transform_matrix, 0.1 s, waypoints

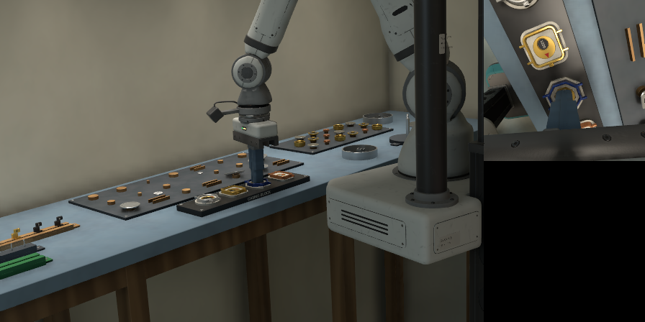R 327 242 26, 1 1 -100, 100 -8 1, 0. Camera -1034 1130 454, 82 -52 -23, -54 -84 -6
matrix: 0.080 0.997 0.008 0.327 0.997 -0.081 0.008 0.242 0.008 0.007 -1.000 0.026; gripper: 0.000

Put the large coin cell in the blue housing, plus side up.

matrix: 0.079 0.997 0.003 0.327 0.997 -0.079 -0.003 0.242 -0.003 0.003 -1.000 0.023
